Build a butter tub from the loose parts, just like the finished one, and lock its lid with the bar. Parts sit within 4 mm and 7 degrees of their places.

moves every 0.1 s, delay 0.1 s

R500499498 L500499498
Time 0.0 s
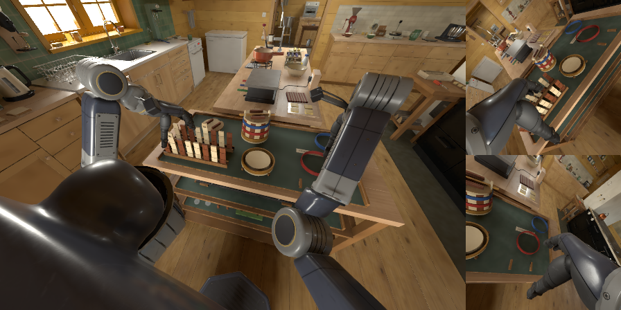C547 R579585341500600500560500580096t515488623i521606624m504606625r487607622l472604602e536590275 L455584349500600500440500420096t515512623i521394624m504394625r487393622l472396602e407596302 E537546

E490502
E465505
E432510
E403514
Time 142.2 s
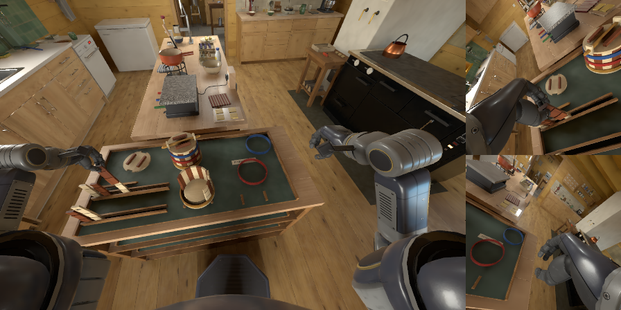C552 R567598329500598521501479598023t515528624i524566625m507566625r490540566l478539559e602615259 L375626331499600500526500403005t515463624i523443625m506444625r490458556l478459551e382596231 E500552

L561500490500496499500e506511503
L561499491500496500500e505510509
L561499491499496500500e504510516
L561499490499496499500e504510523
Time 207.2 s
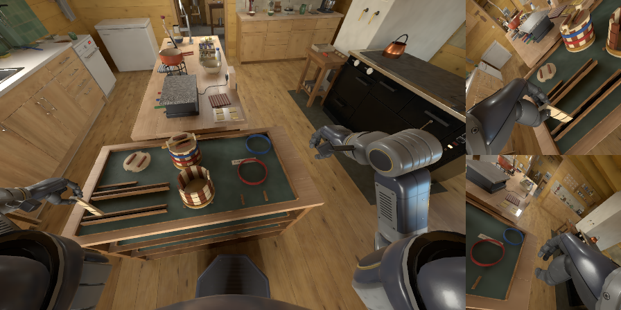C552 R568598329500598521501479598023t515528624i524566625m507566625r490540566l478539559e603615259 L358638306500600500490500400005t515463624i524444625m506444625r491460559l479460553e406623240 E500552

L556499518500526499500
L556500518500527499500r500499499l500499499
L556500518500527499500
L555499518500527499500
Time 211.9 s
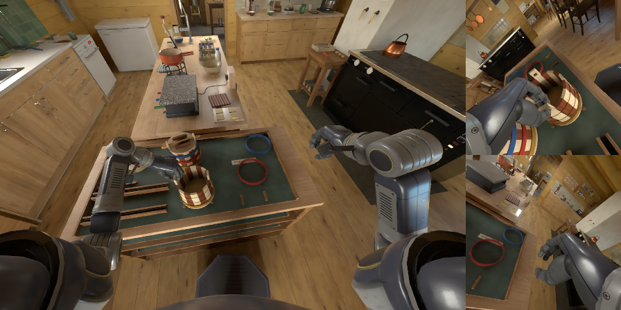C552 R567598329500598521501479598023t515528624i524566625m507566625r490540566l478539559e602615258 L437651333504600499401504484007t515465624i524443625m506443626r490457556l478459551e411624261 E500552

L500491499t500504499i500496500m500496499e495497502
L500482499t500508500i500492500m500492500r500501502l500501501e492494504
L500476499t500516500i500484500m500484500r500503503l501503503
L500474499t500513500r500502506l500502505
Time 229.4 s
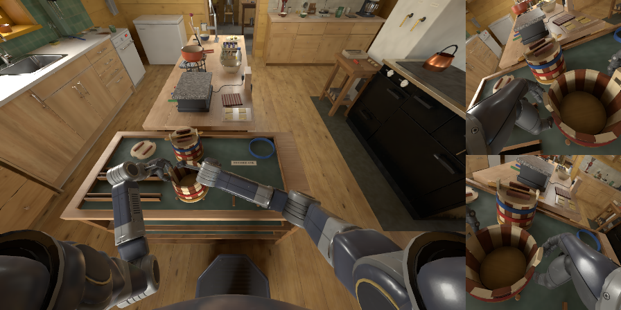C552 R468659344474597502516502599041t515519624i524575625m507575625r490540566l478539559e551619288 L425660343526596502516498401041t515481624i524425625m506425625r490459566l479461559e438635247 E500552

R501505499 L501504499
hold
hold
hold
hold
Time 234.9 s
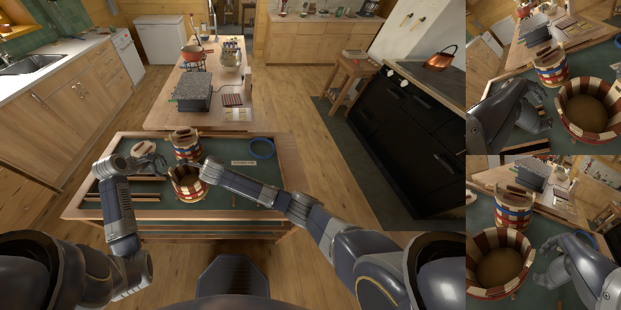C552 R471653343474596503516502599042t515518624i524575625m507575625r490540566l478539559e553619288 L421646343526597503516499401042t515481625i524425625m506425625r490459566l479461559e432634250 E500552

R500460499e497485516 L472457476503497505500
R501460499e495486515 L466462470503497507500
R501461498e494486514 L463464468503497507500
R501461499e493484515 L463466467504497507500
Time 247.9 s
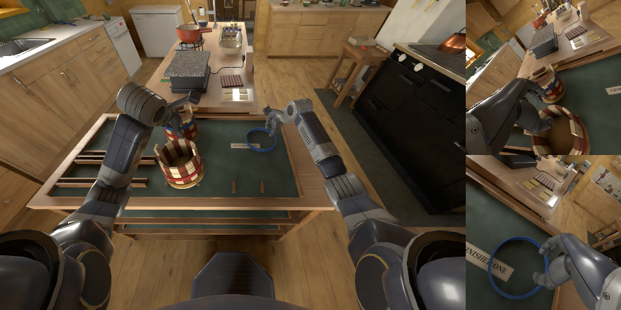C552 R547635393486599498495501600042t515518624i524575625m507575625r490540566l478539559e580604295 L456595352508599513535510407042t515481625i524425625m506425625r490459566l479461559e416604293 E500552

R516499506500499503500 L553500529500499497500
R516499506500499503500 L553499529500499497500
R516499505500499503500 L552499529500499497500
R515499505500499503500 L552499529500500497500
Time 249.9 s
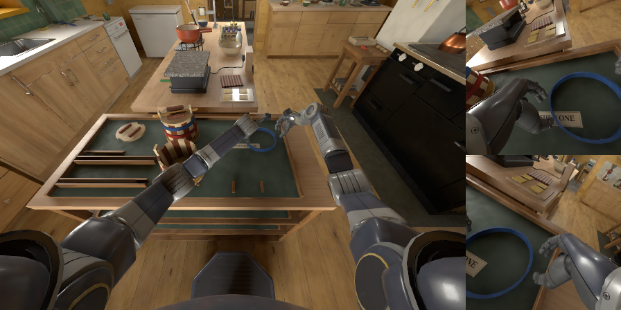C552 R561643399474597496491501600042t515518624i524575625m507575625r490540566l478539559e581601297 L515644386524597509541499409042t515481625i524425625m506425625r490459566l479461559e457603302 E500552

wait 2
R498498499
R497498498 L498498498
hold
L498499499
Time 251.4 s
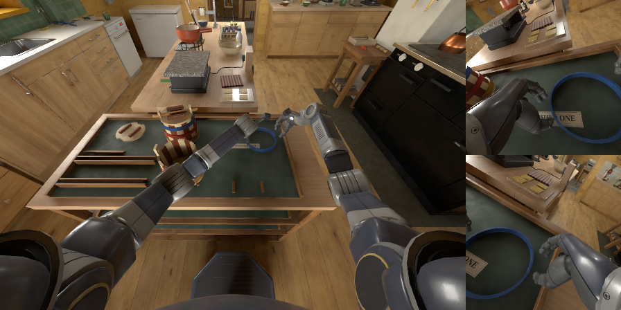C552 R561643399474597496491501600042t515518624i524575625m507575625r490540566l478539559e581601297 L515644386524597509541499409042t515481625i524425625m506425625r490459566l479461559e457604302 E500552

R496513499 L497513499
R496512498 L500512500
R495507497 L503507500
R494502497 L505502499m500499500
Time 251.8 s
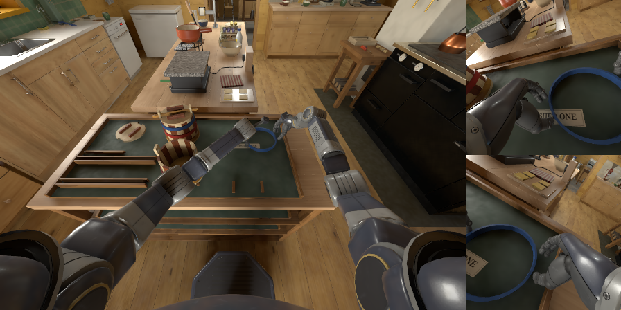C552 R560648399474597496491501600042t515518624i524575625m507575625r490540566l478539559e579603297 L514649386524597509541499409041t515481625i524425625m506426625r490459566l479461559e457605301 E500552

R494500498 L505502499
R496498498 L504500500m500498501
R497487498 L503489500
R498473498e507491504 L502475499
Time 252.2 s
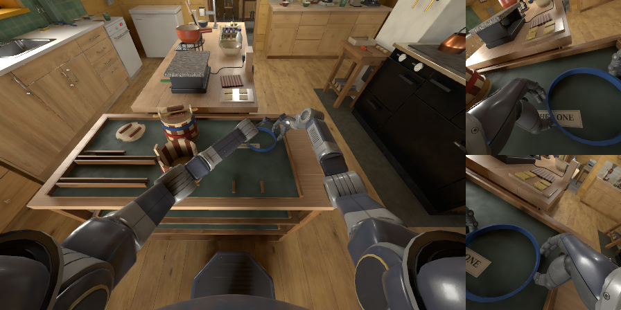C552 R558649398474597497491501600042t513518624i524575625m507575625r490540566l478539559e579604297 L516649387524597510541499409041t514481625i524424625m506426624r490459566l479461559e459604301 E500552

R498458498500501500500e509487505 L501458500500502499500t502501500i500501501e497485510
R497449496500502500500t503500500e508485506 L501448500t503501500e498481513
R497445496500502500500i501500500e507483508 L500445500500503500500m500501500e500479513
R497445496500502500500e507480509 L501445500500503500500i501501500
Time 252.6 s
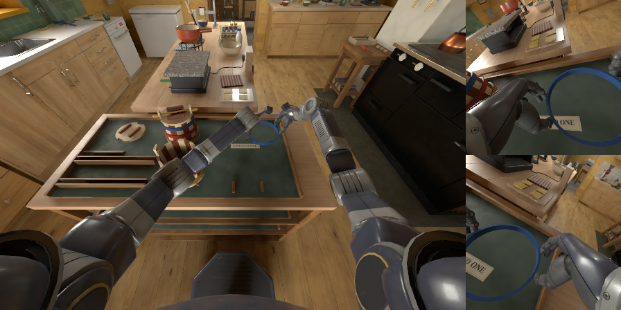C552 R558634398474597497493501600042t513518624i523575625m507576625r490540566l478539559e582600297 L516634387524597509540499408042t513482624i523424626m506424626r490459566l479461559e457599304 E500552

R496445496500502500500t504500501 L499445500500503499500t504500500
R492447494500503501500 L496446498500504499500
R480453487500503501500 L484453492500504500500
R468462480500503500500 L472462486500504500500t504500500
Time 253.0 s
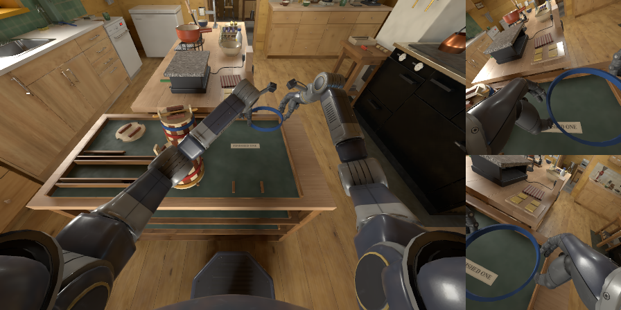C552 R558611396474597498497501600042t514519625i524575625m507576625r490540566l478539559e585592300 L515612388524597508536499407042t514482624i524425626m506425626r490459566l479461559e457591309 E500552

R458476475500503500500t504500500 L462476480500504499500
R452488473500502500500t505500500 L457488477500504499500i501501499e464514494
R449496471500502500500 L455496476
R449499471500502501500e488508502 L455498475499503500500
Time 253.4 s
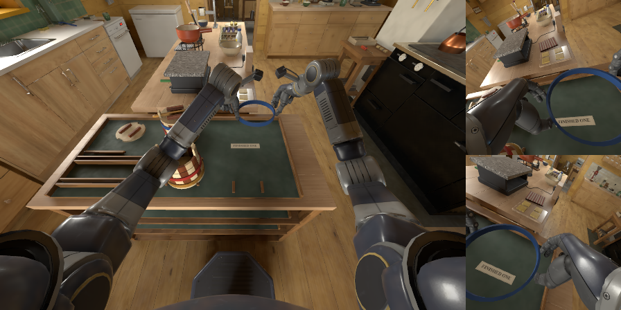C552 R543601387475597499501501600042t514519625i524575626m507576625r490540566l478539559e583593301 L500601381525597507531499405042t514482624i524425626m506425626r490459566l479461559e444594308 E500552

R450499471499502501500 L455499475499504500500
R450499471499502500500i500499500 L455499475500504500500t505500500
R449499471500502500500t505500500 L455499475500503500500i500502500
R449499471500503501500 L455499475499503500500
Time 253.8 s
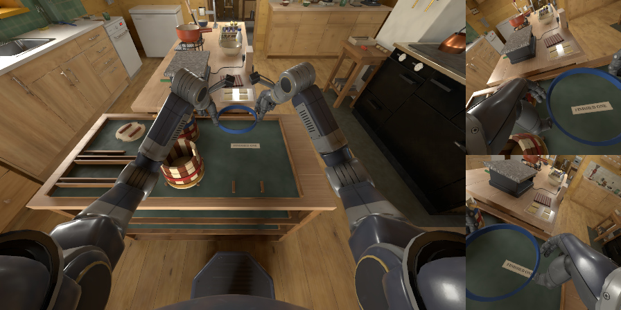C552 R523600376475597500505501600042t514519625i524575626m507576625r490540566l478539559e578596302 L480601371525597506527499404042t515482624i524425625m506425626r490459566l479461559e430602301 E500552

R450499470500503501500t506500500 L455499475499503500500t505499500e473512478
R450500470500502500500 L456499475500503500500e474511477
R451500471500502500500i500499499 L456499475500504500500
R451499471500502501500e470495509 L456499475
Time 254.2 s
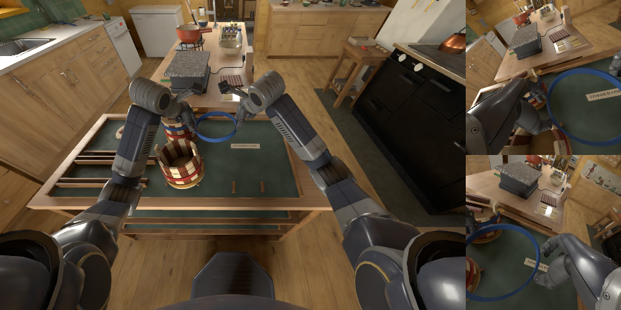C552 R503601364475597501509501600042t514519624i524575626m507576625r490540566l478539559e568598304 L460601361525597505524499403042t515482624i524425625m506425626r490459566l479461559e419608291 E500552

R450498471500502501500e468493508 L456499475499503500500
R451499471500502500500t507500500i500499500e465492507 L456499475500504500500t505499501
R451499471500503500500e462492505 L456499475500504500500i500502501
R453500472500503501500e462493502 L459500476500503500500
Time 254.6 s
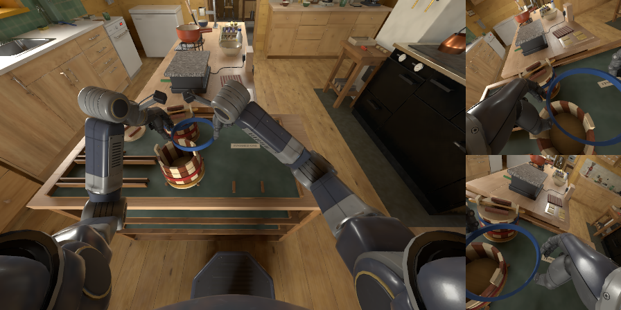C552 R483601353475597502513501599042t514518624i523575625m507576625r490540566l478539559e555595307 L439601351525597504520499402042t515482624i524425625m506425626r490459566l479461559e411613280 E500552

R465504478500502501500 L469505482499503500500
R479509485 L482510489
R491507493500501501500 L494508494i500503499
R497502497i501499501 Lt505500500
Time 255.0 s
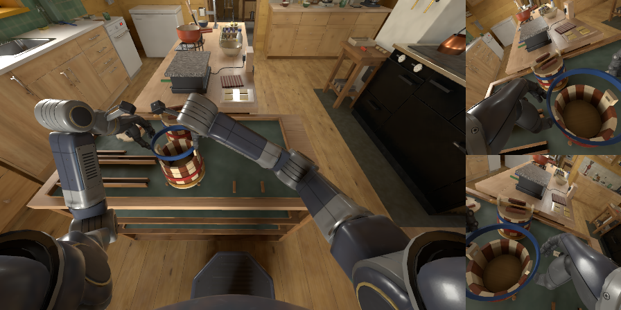C552 R469603344475597502516502599042t515518624i523575625m507576625r490540566l478539559e545594308 L425603344526597503516498401042t515481625i524424626m506425626r490459566l479461559e409616272 E500552

hold
hold
Ri500499500
Lt506499499
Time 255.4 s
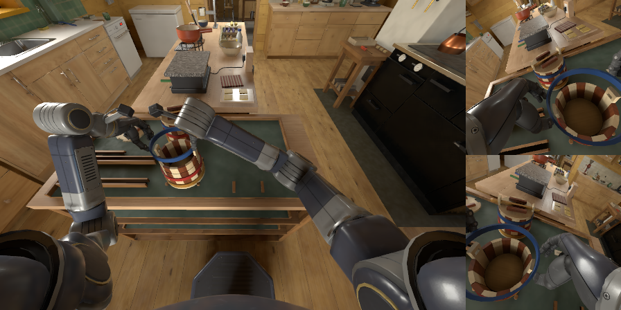C552 R468604344475597502516502599042t515518624i524575626m507576625r490540566l478539559e543595307 L424604343525597502516498401042t515482625i523425626m506425626r490459566l479461559e408617271 E500552

Li501502499
hold
Ri500499499
R499499499501500501500
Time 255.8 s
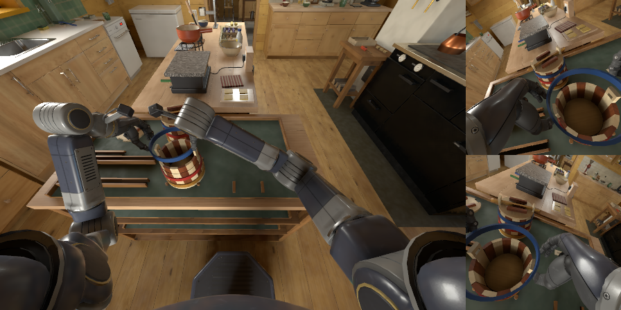C552 R468604344475597502516502599042t515518624i524575626m507576625r490540566l478539559e543595307 L424604343525597502516498401042t515482624i524425625m506425626r490459566l479461559e408617271 E500552

R501503499502500504500 L506498498502501503500i500502500
R504507498502500507500 L508497498503501506500
R504508498502500505500t506501500 L508500498t505499501
R501506498 L506503499500500502500
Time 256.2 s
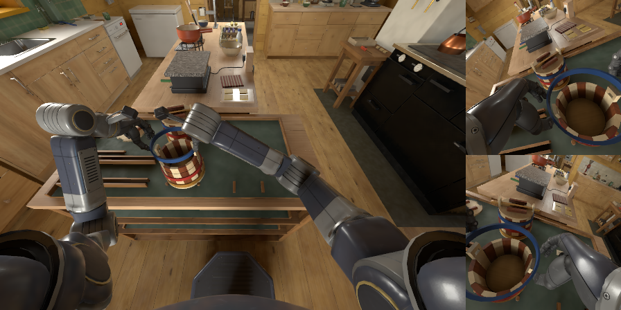C552 R469606344469595504516501599042t515518624i524575625m507576625r490540566l478539559e546598306 L425603343520598505516502401042t516482624i524425625m506425626r490459566l479461559e408617271 E500552

R498503499 L503504499
R496502499i499500500 L501504499t504499500i500502500
R496502498 L500505498500500499500
R498502498500500499500 L502506498500500498500t504499500
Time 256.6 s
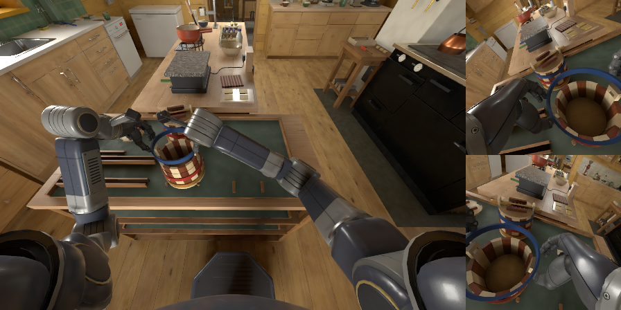C552 R469608344469595505516500599042t515518624i523575625m507576625r490540566l478539559e547600305 L425606343519598504516501401042t515482625i524425625m506425626r490459566l479461559e409618270 E500552

R499503498500501497500 L503508498500500497500
R499504499501501497500i501500500 L503511498501500496500i500503500
R498508497505500498500t505500501 L502514497505501496500
R498511495508500498500 L503514495508501498500
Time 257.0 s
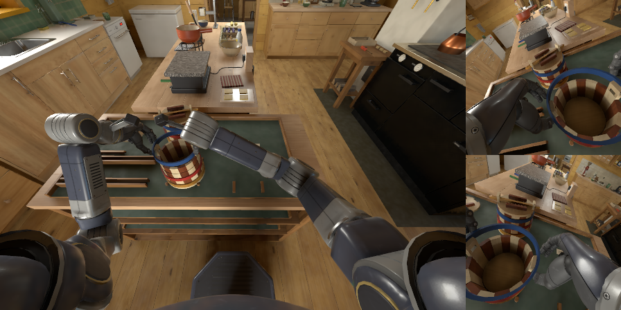C552 R469610344473596506516498599041t515519624i523575625m507576625r490540566l478539559e546600305 L424610343524597506516502401042t515481624i524425625m506425626r490459566l479461559e411621267 E500552

R499510496507500499500 L503511495507500499500
R500507497 L504508497t504499500
R500505499 L504505500
R499504501t505500500 L503504501
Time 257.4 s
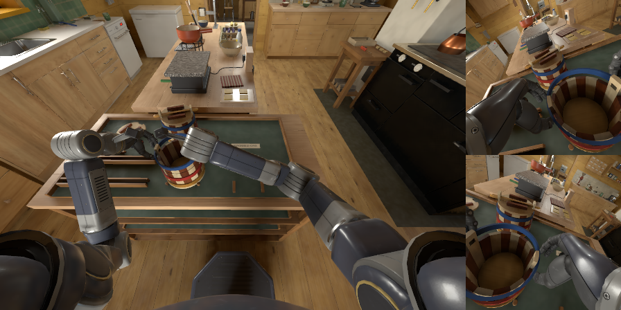C552 R469614343475596513516491598042t515519625i524575625m507576625r490540566l478539559e547603303 L424614343525596513516509402042t515482625i524425625m506425626r490459566l479461559e417627260 E500552

R499504501i500499501 L503504500
R499503500499500501500e501499501 L503504499499500500500t503499500
R499502499497500501500e500498502 L504503499497500500500
R499502499496500501500e499498501 L504502500496501500500i499502500
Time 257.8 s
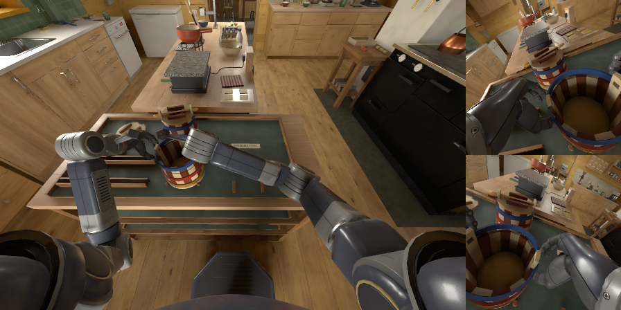C552 R469616344474596512516492598042t515519625i524575626m507576625r490540566l478539559e548603303 L424616343525596512516508402042t515482625i524425625m506425626r490459566l479461559e418627259 E500552

R499504500496500501500t505500499 L503504500496501500500
R499506500496500500500i500500499 L503506499496500500500
R499509499497500500500 L504510499497500500500
R499511498 L504512499498500500500i501502500
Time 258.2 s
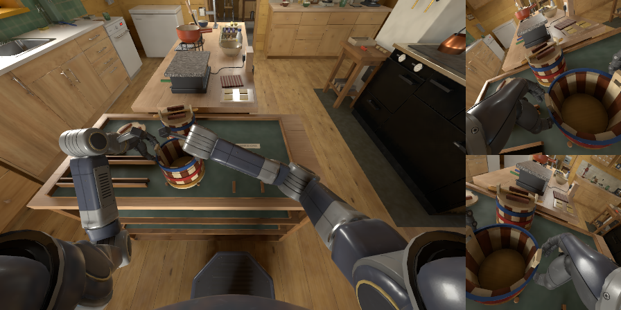C552 R468619344475597506516498599041t515519624i524575626m507576625r490540566l478539559e548603303 L424619343525597506516502401042t515482624i523425626m506425626r490459566l479461559e417626261 E500552

R500510499 L504511499
R500507499 L503507499
Rt504500501
Ri500499500
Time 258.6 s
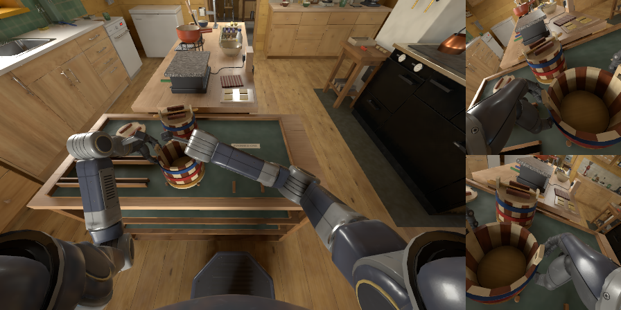C552 R468623344475597505516499599042t515519624i524575625m507576625r490540566l478539559e549605301 L424623344525597505516501401042t515481624i524425626m506425626r490459566l479461559e419627259 E500552

R499500499t503499501i500500501 Lt504499500
Rt501504500i500498500m500498500r500500499 Li500503499
Rt500506499m500497499r500500497l501501497
Rt501504499
R500499499m500499500r500500497
R504499499t502501500r500501498l500500499 L499500498i501502500
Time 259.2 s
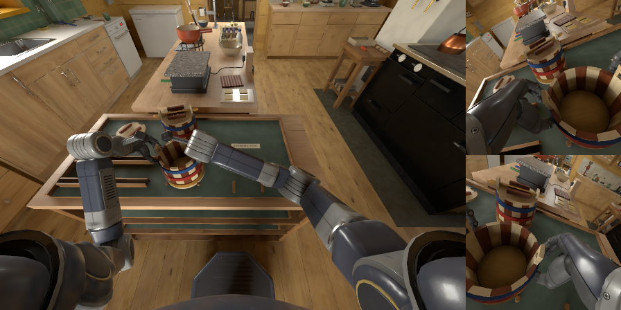C552 R468623344474597505516499599038t514521624i524575625m507573624r490540563l479540557e549605301 L424623344525597505516501401042t515482624i524426625m506425626r490459566l479461559e419628259 E500552

R509499499t501500501r500501499 L494500498
R508499499r500500501 L494500499i500501500
R504498499t500497500i500501500m500502500r500499504l500499503 Lt498500500i500498500
R501488499r500499503 L501498499t497501500i499498500
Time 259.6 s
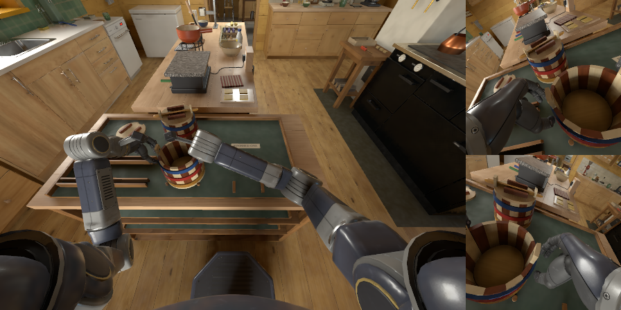C552 R471623344474596505516499599037t515521624i524574625m507573625r490541562l479540556e550606301 L422623343525597505516501401040t518481624i524427625m506425626r490459566l479461559e418627259 E500552

R501475499t500498500l500500502 L501496499
R503462499r500500501l500500501e494480514 L501495499
R507455498e495476515 L501495499
R522461494500501499500e506484510 L501495499
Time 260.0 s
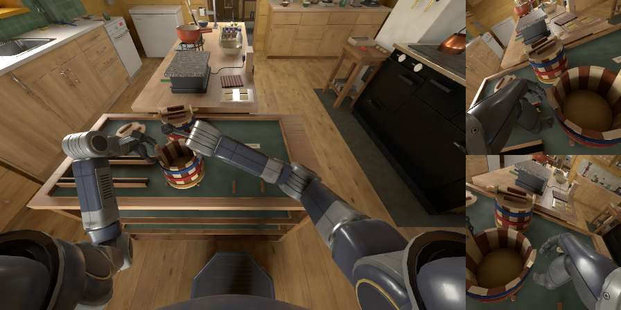C552 R471613344474596506516499599041t515518624i524575625m507575625r490540565l478539559e549601304 L422622343525597505516501401041t516481624i523425625m506425626r490459566l479461559e418627260 E500552

R540473489500501498500e520496503 L501494498
R552485486501501497500e531504498 L502493498
R558493485502501496500e537509492 L502492499
R559498485501501496500e540511488 L501492499
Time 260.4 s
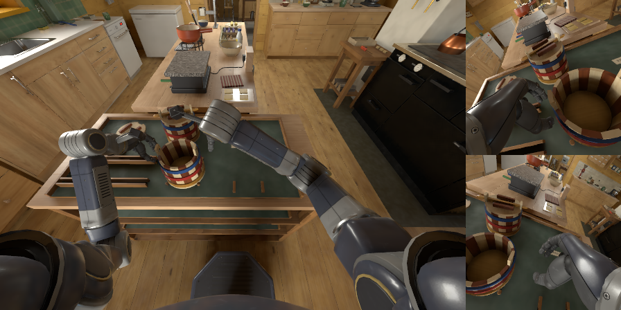C552 R486601340477597507517497598041t515518625i524575625m507575625r490540566l478539559e556598306 L423620343525597505516501401041t516481624i523425625m506425626r490459566l479461559e417626261 E500552

R559499485501501496500e540512484 L500492499
R559499484501501496500e545507483 L500491499
R559499484501502496500e551501481 L501490499
R559499485501502496500e556493477 L501489499
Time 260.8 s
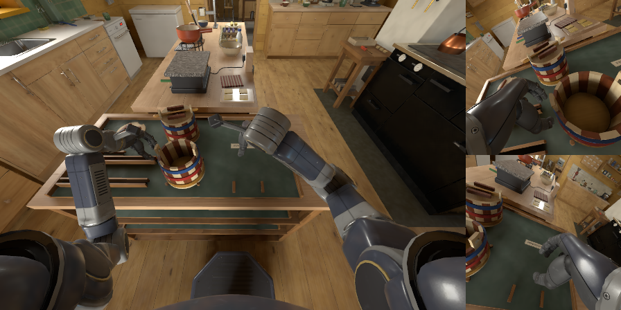C552 R511600334482598510519494598041t515518625i524575625m507575625r490540566l478539559e574602300 L422617343525597505516501401041t516481624i523425625m506425626r490459566l479461559e415625263 E500552

R559498485502501496500e564484470 L501489499
R559498485502501496500e569475460 L501490499e491493505
R558498485501501497500e567470448 L501490499
R558498484501501497500e555478436 L500490499
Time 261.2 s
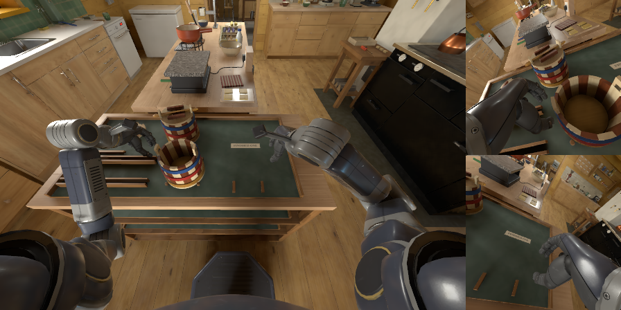C552 R536599328488598513520490597041t515518625i524575625m507575625r490540566l478539559e601596286 L422612343525597505516501401041t516481624i523425625m506425626r490459566l479461559e412622265 E500552

R558498484501502496500e538496431 L500489499
R558498485501502496500e520511430 L500490499
R558498485501501497500e509516428 L500490499
R559498485502501497500e497519431 L500491499
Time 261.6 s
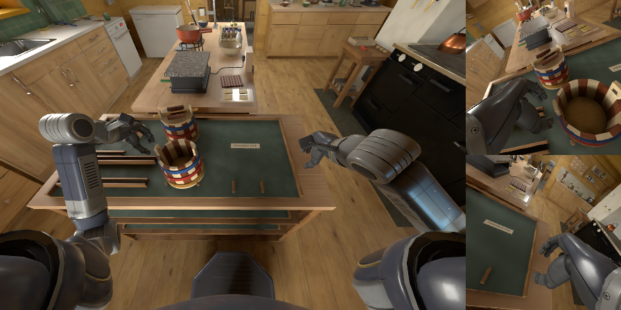C552 R561599322493599515521487597041t515518625i524575625m507575625r490540566l478539559e618593258 L422608343525597505516501401041t516481624i523425625m506425626r490459566l479461559e409620267 E500552

R559498485502502496500e488521442 L500491499
R558498485502502496500e482521453 L499491499
R558497485501501496500e476529472 L499492500
R558497485501501496500e471535493 L499493500
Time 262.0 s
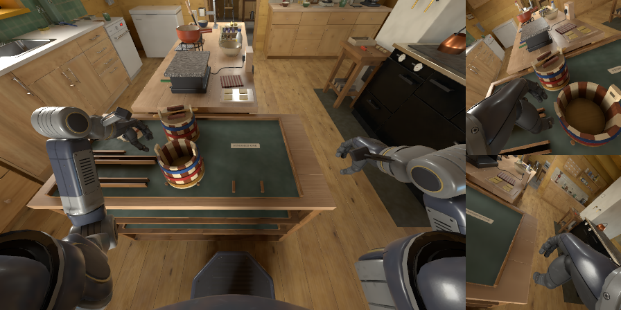C552 R587598316498598518523483596041t515518625i524575625m507575625r490540566l478539559e614602231 L422604344525597505516501401041t516481624i523425625m506425626r490459566l479461559e407618270 E500552

R556499486501501496500e473532506 L500494499
R550500487501502496500e481523510 L500495499
R540499488501501497500e488514511 L500495499
R523499493e495506507
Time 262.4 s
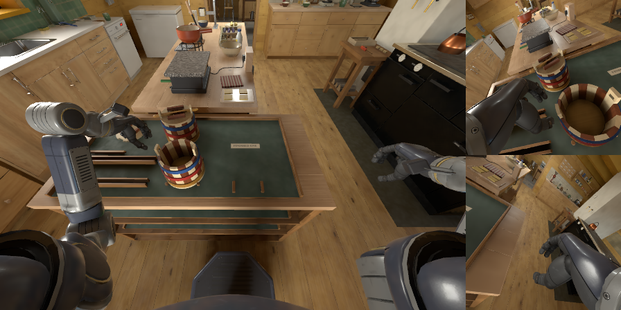C552 R611597310503598520524480595041t515518625i524575625m507575625r490540566l478539559e603615231 L422602344525597505516501401041t516481624i523425625m506425626r490459566l479461559e406616271 E500552

R507499497500500498500e499501503
hold
hold
hold
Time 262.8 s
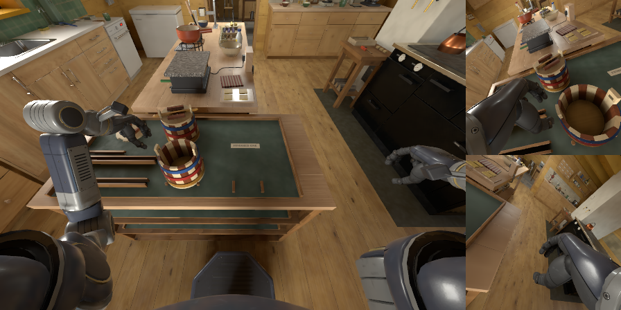C552 R617597309505598520523479595041t515518625i524575625m507575625r490540566l478539559e602617233 L422601344525597505516501401041t516481624i523425625m506425626r490459566l479461559e406615272 E500552

R500500499
hold
hold
L500500499
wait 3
B499505496
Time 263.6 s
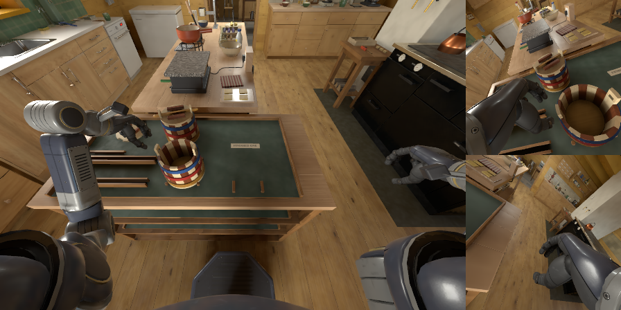C552 R617597309505598520523479595041t515518625i524575625m507575625r490540566l478539559e602617233 L422601344525597505516501401041t516481624i523425625m506425626r490459566l479461559e406616272 E500552

B497516488
B496529478
B495540470
L494501498 B493550464
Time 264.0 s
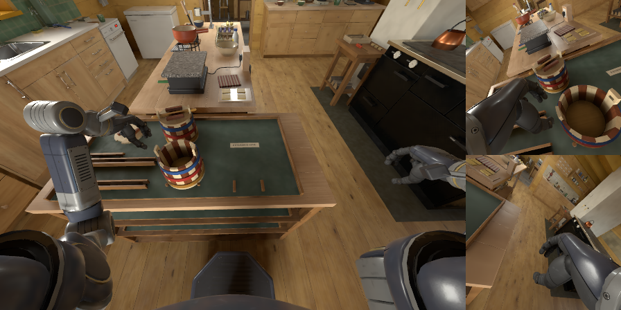C552 R616598309505598520523480595041t515518625i524575625m507575625r490540566l478539559e600617232 L421601343525597505516501401041t516481624i523425625m506425626r490459566l479461559e404616271 E500552

B492557459
B492561455
B493563453
B493563453
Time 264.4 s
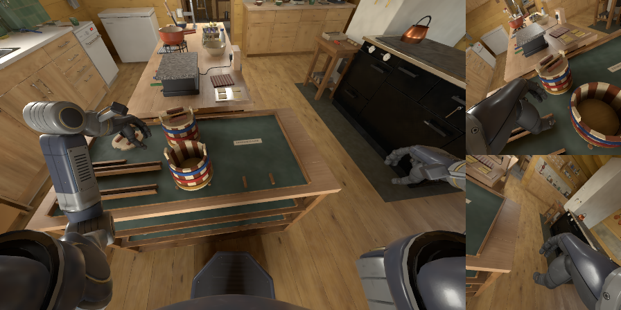C552 R617597309505598520523479595041t515518625i524575625m507575625r490540566l478539559e602617233 L422601344525597505516501401041t516481624i523425625m506425626r490459566l479461559e406616272 E500552

B493560455
B493555459
B493547465
B494537472
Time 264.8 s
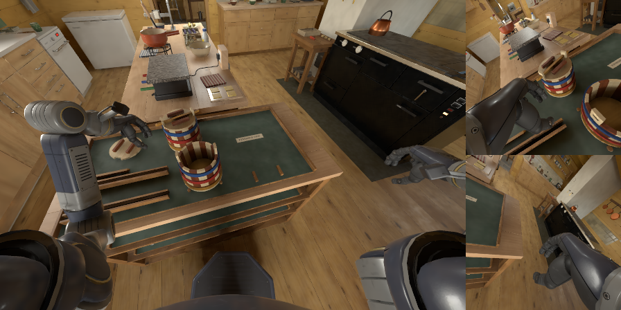C552 R617597309506598520523479595041t515518625i524575625m507575625r490540566l478539559e603617233 L423601344525597505516501401041t516481624i523425625m506425626r490459566l479461559e407616272 E500552

B496526480
B498514489
hold
hold
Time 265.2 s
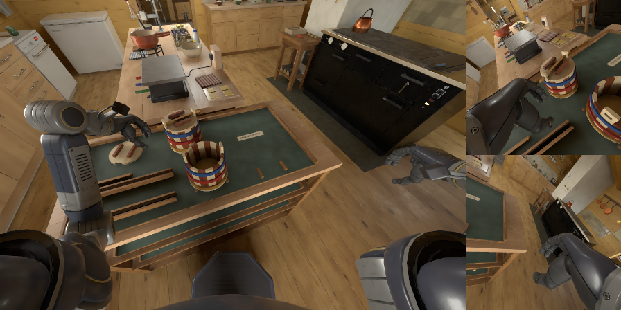C552 R618597309506598520523479595041t515518625i524575625m507575625r490540566l478539559e603617233 L423601344526597505516501401041t516481624i523425625m506425626r490459566l479461559e408616272 E500552

hold
hold
hold
hold
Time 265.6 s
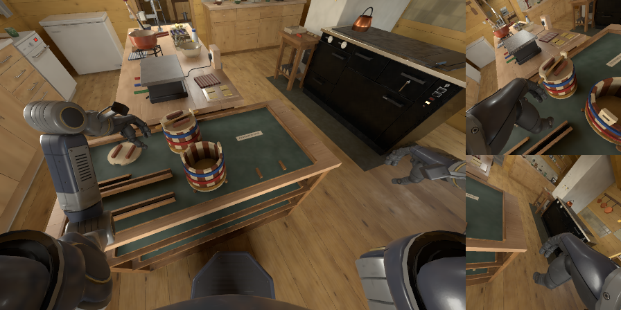C552 R617597309505598520523479595041t515518625i524575625m507575625r490540566l478539559e601617233 L422601344525597505516501401041t516481624i523425625m506425626r490459566l479461559e405616272 E500552

hold
hold
hold
hold
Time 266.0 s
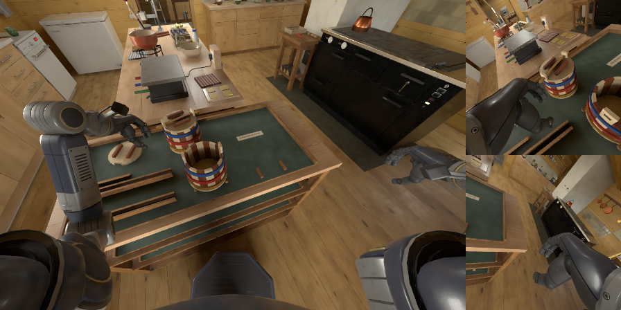C552 R617597309505598520523479595041t515518625i524575625m507575625r490540566l478539559e602617233 L422601344525597505516501401041t516481624i523425625m506425626r490459566l479461559e406616272 E500552

hold
hold
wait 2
L492493503499494501500t499507500i500492500m500492500
L481489508498488502500t499516500i500484500m500484500
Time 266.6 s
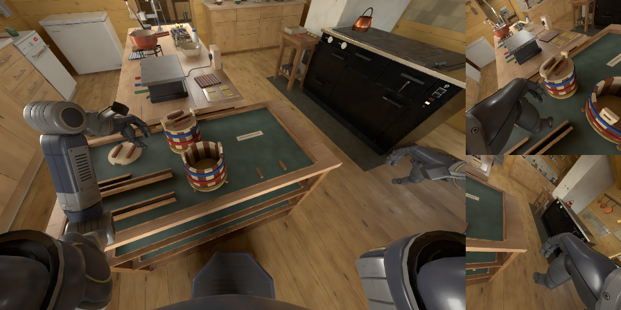C552 R617597309505598520523479595041t515518625i524575625m507575625r490540566l478539559e602617233 L422601344525597505516501401041t516481624i523425625m506425626r490459566l479461559e406616272 E500552

L466491515498483502500t500523500i500479500m500477500
L452497521497480502500t500523499i500478500m500477500
L445499524496478503500
L444500525497477504500m500493499
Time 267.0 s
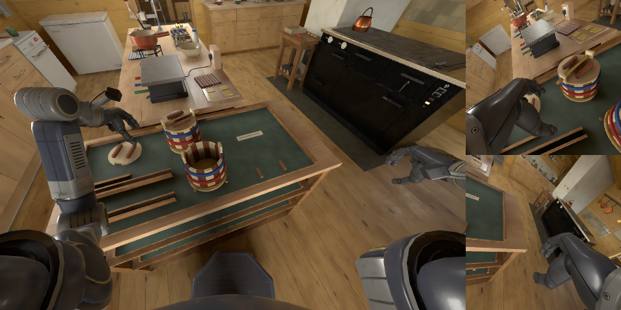C552 R617597309505598520523479595041t515518625i524575625m507575625r490540566l478539559e602617233 L408598350521597506539498408087t515504625i524403626m506402626r490459566l479461559e402609276 E500552

L445499525497477504500e489478511
L446500525497477504500e489475513
L446505525497475504500i500498499
L449513524497473504500
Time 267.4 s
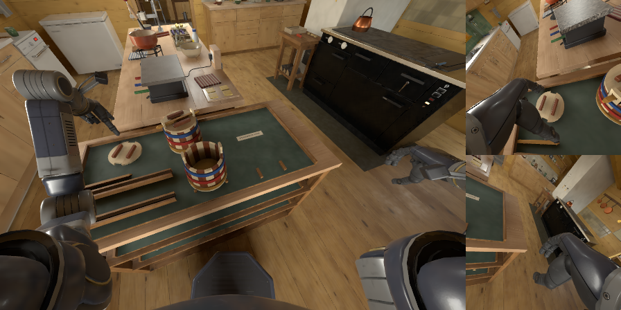C552 R617597309505598520523479595041t515518625i524575625m507575625r490540566l478539559e602617233 L384598361514599507567495426096t515511623i523398626m506395625r490459566l479461559e397600281 E500552

L462530519496472505500
L476547512496472505500
L489558505496474505500
L497560501497476504500e516512506
